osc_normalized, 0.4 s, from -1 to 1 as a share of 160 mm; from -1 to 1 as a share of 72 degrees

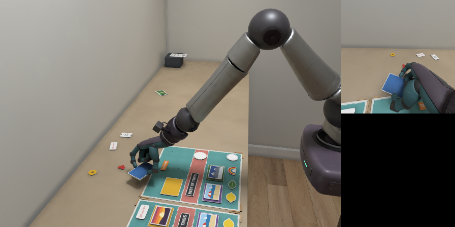R 656 115 822, 18 43 -89, 90 -44 -3, 32, tips 16 15 112, 16 79 113, 6 45 63, -10 43 56, -22 42 51. Base. Camera 365 884 1439, 21 -87 -45, -97 -23 -2

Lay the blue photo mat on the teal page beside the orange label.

[-0.433, -0.352, -0.070, 0.001, 0.005, 0.239, 0.66, 0.000, 0.000, 0.000, 0.000, 0.000, 0.000, 0.000, 0.000, 0.000, 0.000, 0.000, 0.000, 0.000, 0.000, 0.000, 0.000, 0.000, 0.000]
